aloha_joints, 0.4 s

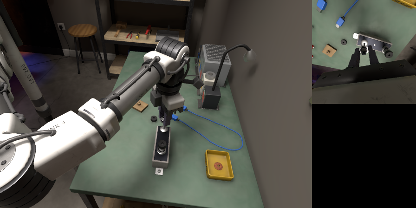R joints 35 89 -81 109 92 -99 -150, 687 152 971, 0 0 -100, 70 -72 -1, 25. Torso joints 660. Base. Camera 782 -235 1408, -22 69 -69, 94 35 4
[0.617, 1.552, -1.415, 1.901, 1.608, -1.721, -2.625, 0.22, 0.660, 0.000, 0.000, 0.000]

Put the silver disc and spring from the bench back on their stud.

[0.616, 1.549, -1.420, 1.898, 1.599, -1.716, -2.627, 0.14, 0.660, 0.000, 0.000, 0.000]
